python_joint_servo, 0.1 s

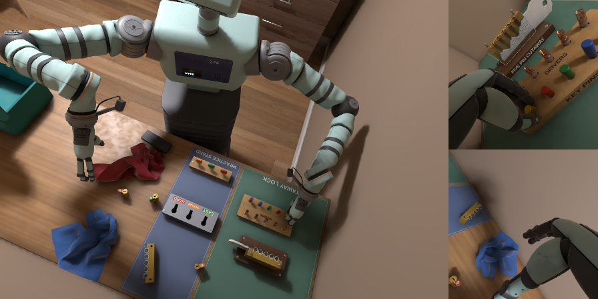R joints 88 78 -49 117 -136 106 -154, 501 -228 301, 0 0 -100, 100 0 0, 81, tips 13 -10 103, 18 89 104, 3 90 105. L joints 23 73 -21 106 79 -60 32, 503 373 31, 0 0 -100, -96 26 0, 12, tips 13 -26 105, 20 -51 106, 5 -52 105. Torso joints 221. Base. Camera 768 46 975, -46 7 -89, -9 99 12
right.servo_j([1.543, 1.369, -0.860, 2.042, -2.373, 1.844, -2.689])
right.gripper.move(0.081)
right.move_thumb(0.013, -0.010, 0.103)
right.move_index(0.018, 0.089, 0.104)
right.move_middle(0.003, 0.090, 0.105)
left.servo_j([0.401, 1.282, -0.365, 1.847, 1.385, -1.055, 0.565])
left.gripper.move(0.012)
left.move_thumb(0.013, -0.026, 0.105)
left.move_index(0.020, -0.051, 0.106)
left.move_middle(0.005, -0.052, 0.105)
torso.move(0.221)
base.move(0.000, 0.000, 0.000)

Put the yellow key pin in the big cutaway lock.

left.gripper.move(0.000)
left.move_thumb(0.013, -0.031, 0.105)
left.move_index(0.020, -0.044, 0.106)
left.move_middle(0.005, -0.047, 0.105)
